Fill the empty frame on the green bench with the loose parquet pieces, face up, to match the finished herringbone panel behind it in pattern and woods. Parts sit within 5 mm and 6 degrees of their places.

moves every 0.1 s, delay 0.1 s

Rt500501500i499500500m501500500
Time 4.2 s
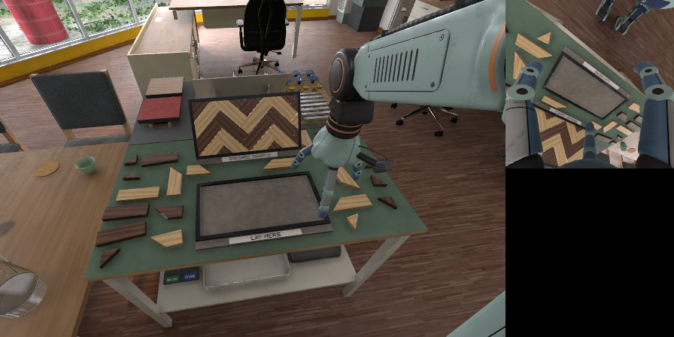C547 R541602337500600500404500473142t500418647i571541647m429541647e547507257

R501502501500501500500t500512500i490494500m510494500
R503505501500502500500
R507510503500503500500t500510499i491495499m509495499
R511516505500505499500t500507499i491495499m509495499
R514520506500506499500t500506500i490495500m510495500
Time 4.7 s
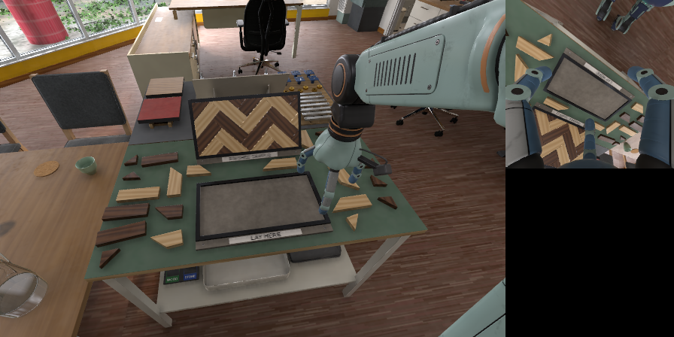C547 R544606338500600500403500477121t500431647i559534647m441534647e547507259

R514522507500506499500t500505500i490494500m510494500
R515523507501507499500t500506500i489494500m511494500
R515523507501507499500t500507500i490494500m510494500
R515522507500507499500t500508500i490494500m510494500
R515522507500507499500t500508500i490494500m510494500
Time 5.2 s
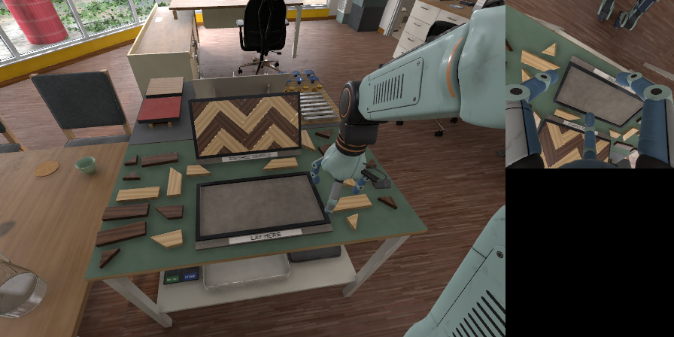C547 R552618342501600500401501490091t500441646i544525647m456525647e547509268

R515522507501507499500t500509500i490494500m510494500
R515523507501507499500t500509500i490494500m510494500
R515522507500507499500t500511500i495497500m505497500
R515522507500507499500t500512500i496497500m504497500
R515523507501506499500t500512500i496498500m504498500
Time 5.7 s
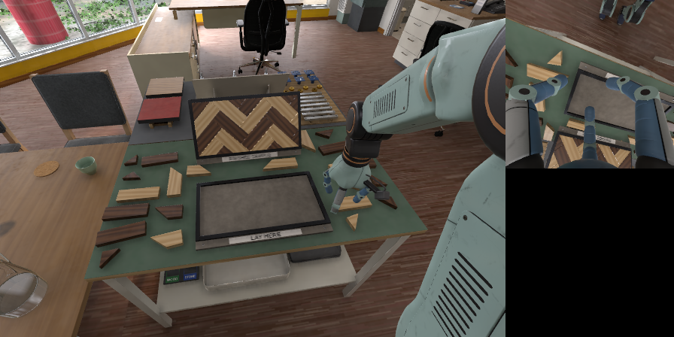C547 R560630346503600499400503503062t500456647i531518647m469518647e549512279

R515523507501506499500t500502500i496498499m504498499
R515522506500507499500t500508498i485492496m515492496
R515522507500507499500t500503499i496498499m504498499
R515522507500507499500t500511498i490494497m510494497
R515523507500507499500t500501501i507504502m493504502
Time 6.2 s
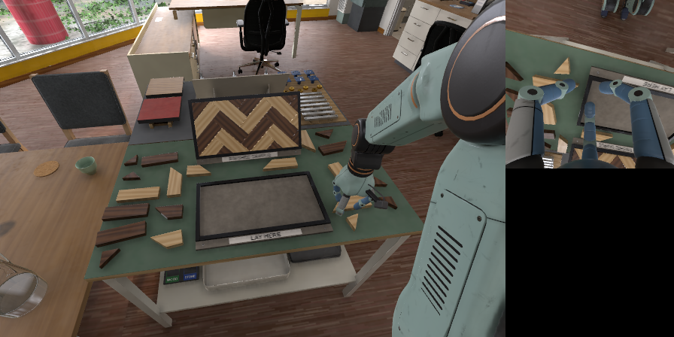C547 R568643350504600499401504516039t500467645i521513645m478513645e552517290

R515523507500507499500
R515523507500506499500
R516522507501506499500
R515522507501507499500
R515523507500507499500
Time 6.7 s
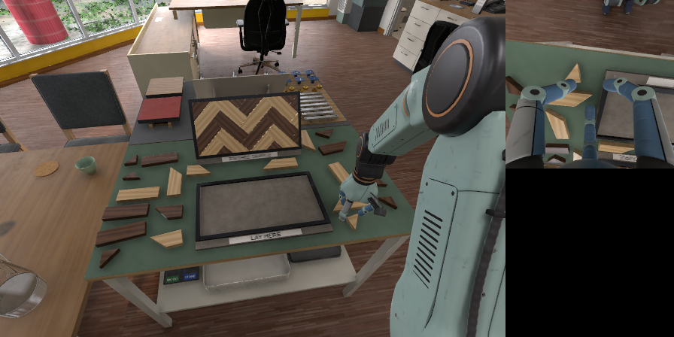C547 R577655353505600498404505528048t500468646i528516646m472516646e557525302

R515523507500507499500
R514521506500507499500
R513518506500506499500
R510514505500504499500
R506510503500503499500
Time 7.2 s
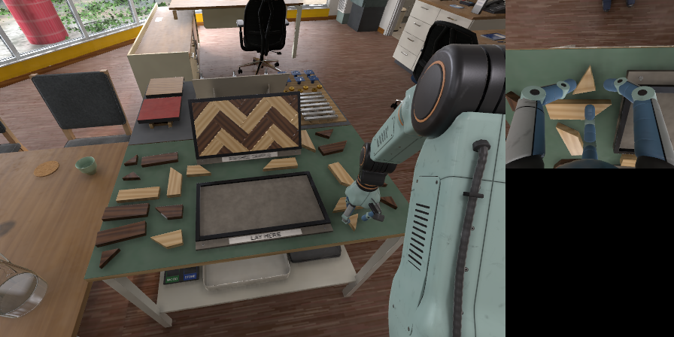C547 R585667357506600497409507540048t500468646i528516646m472516646e562533311

R503505501
hold
R500500500
hold
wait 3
R500505501t500504500i496497500m504497500
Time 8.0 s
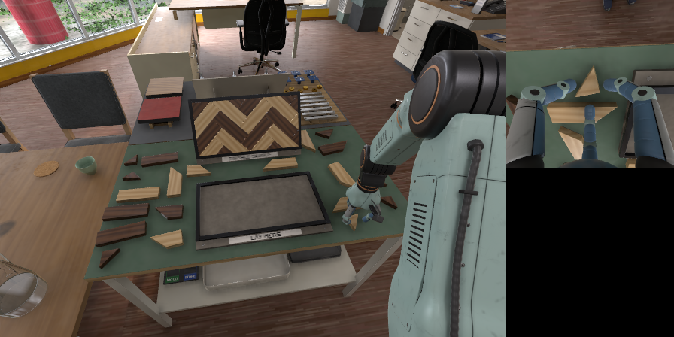C547 R586669357507600497409507542048t500468646i528516646m472516646e564535313

R500509501
R500511500t500504500m504498500
R500511500t500504500i496498500m504498500
R499508500t500504500i496498500m504498500
R499505500t500504500i496498500m504498500
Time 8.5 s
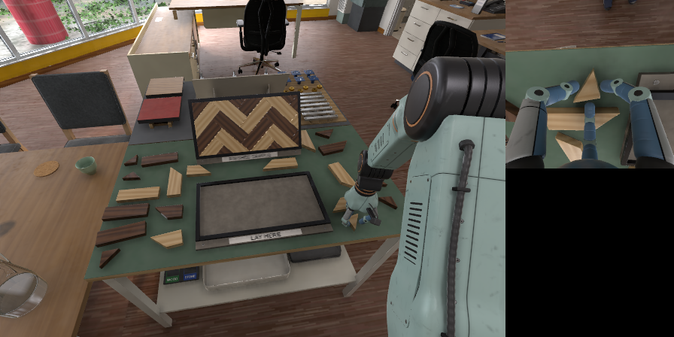C547 R586674358507600497409507542037t500474646i523513647m477513647e564538316

Rt500504500i496498500m504498500
Rt500504500i496498500m504498500
Rt500504500i496498500m504497500
Rt500499500i500499500m502499500
R500499500500501500500t500503499i496497498m504497498
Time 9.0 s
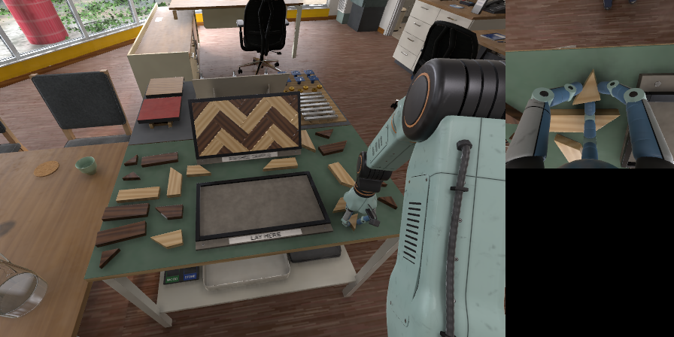C547 R586674358507600497409507542027t500479647i519511647m481511647e564539316

R501492500t500504498i495497497m505497497
R500484501500499500500i494497498
R494478505500496500500t500505498
R486474510500493500500
R475477520499488499500t500504499
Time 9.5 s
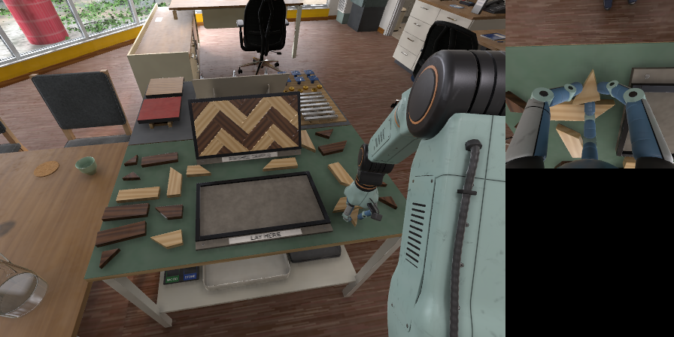C547 R584667359507600497408507539026t500479646i518510647m482510646e563535313

R466484528499482499500
R460492533499479498500
R457498534499479498500
R460505532500480499500
R465509528500482499500
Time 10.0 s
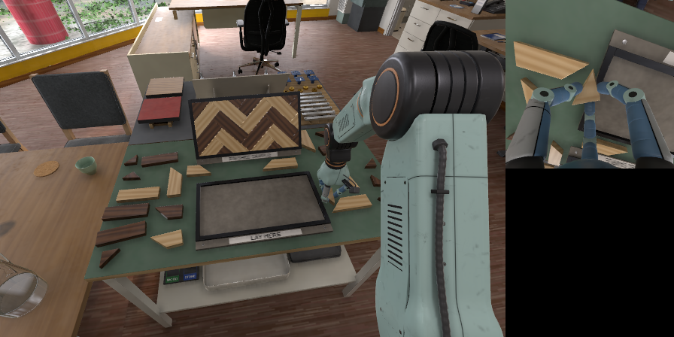C547 R566661374510599498401511508026t500479647i518511647m482510646e552536315

R476508520500487499500
R485505512501492500500
R493502505501496500500
R498501501
hold
